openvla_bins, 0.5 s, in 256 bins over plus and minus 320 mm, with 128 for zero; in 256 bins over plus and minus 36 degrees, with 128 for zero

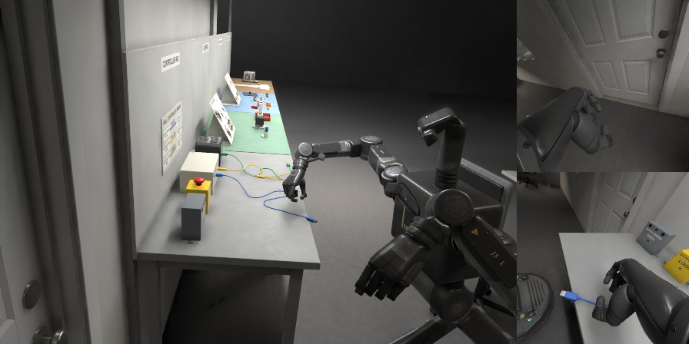R 168 124 1555, 16 98 9, -67 17 -73, 14, tips 17 26 106, 17 68 108, 6 43 75, -10 40 66, -21 39 60. L 214 233 742, -31 81 50, 72 -15 68, 14, tips 17 -26 106, 17 -68 108, 6 -43 74, -10 -40 66, -22 -39 59. Base. Camera 1590, 7 -93 -36

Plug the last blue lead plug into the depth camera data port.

132 132 133 130 108 119 38 128 128 128 128 128 128 128 128 128 128 128 128 128 128 128 128 128 128 128 128 128 37 128 128 128 128 128 128 128 128 128 128 128 128 128 128 128 128 128 128
